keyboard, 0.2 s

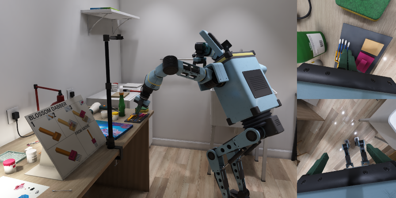R 417 258 2024, 0 100 0, 78 0 62, 110. L -90 526 1783, -40 91 12, 87 42 -25, 1. Base. Camera 556, 0 23 97, 100 1 0

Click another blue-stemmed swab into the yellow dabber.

L> a1 f3 x1
